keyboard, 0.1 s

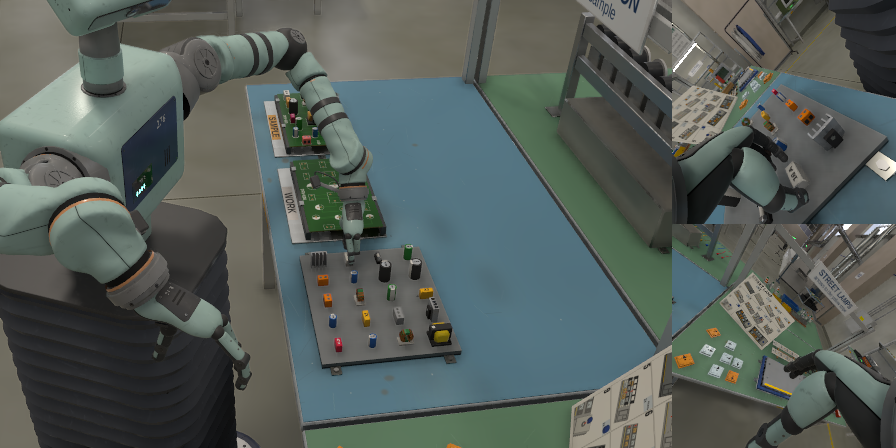R -122 618 562, 0 100 0, 96 0 -27, 81, tips 13 -10 103, 18 89 104, 3 90 105. L 70 1014 1252, 0 100 0, -16 0 99, 25, tips 13 -13 104, 13 -65 105, 5 -36 62. Base. Camera 1040, 2 60 80, 100 -4 0

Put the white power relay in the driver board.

L> f1 x3 thumb 0 -4 0 index -1 3 0
